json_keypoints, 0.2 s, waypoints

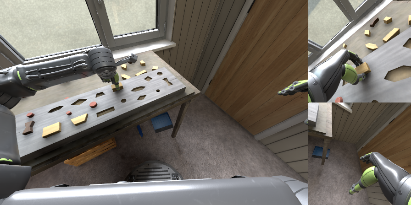R 276 -471 161, 1 0 -100, 99 -16 1, 96, tips 15 -12 123, 21 106 124, 4 106 125, -13 107 122, -28 104 102. L 499 172 73, 5 0 -100, -89 -46 -5, 25, tips 15 -25 124, 25 -64 125, 7 -65 124, -10 -43 56, -22 -42 50. Base. Head -2 51. Camera 93 -5 426, 63 -2 -78, -4 -100 0
{"right": {"points": [274.8, -471.5, 280.7, 218.9, -461.6, 160.0, 333.4, -480.4, 161.3], "thumb": [14.9, -12.1, 123.1], "index": [21.1, 105.7, 124.2], "middle": [4.0, 106.3, 125.3], "ring": [-12.5, 106.7, 121.6], "little": [-28.1, 104.4, 102.2]}, "left": {"points": [493.0, 171.3, 193.1, 479.3, 161.4, 72.2, 519.2, 181.8, 74.4], "thumb": [14.5, -24.8, 124.3], "index": [24.7, -64.5, 125.5], "middle": [6.8, -65.1, 124.3], "ring": [-10.0, -43.3, 55.8], "little": [-22.0, -41.8, 50.5]}, "base": [0.0, 0.0, 0.000], "head": [-0.041, 0.893]}

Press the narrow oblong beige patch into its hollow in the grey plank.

{"right": {"points": [275.7, -471.3, 280.5, 219.7, -461.4, 160.0, 334.1, -480.2, 161.1]}, "left": {"points": [493.6, 172.1, 180.6, 485.0, 165.9, 60.1, 511.5, 179.4, 61.2], "thumb": [18.9, -61.1, 110.3], "index": [21.5, -46.3, 119.1], "middle": [5.1, -47.9, 117.5], "ring": [-10.2, -43.6, 55.7], "little": [-21.6, -41.8, 50.4]}, "base": [0.2, 0.1, 0.000]}
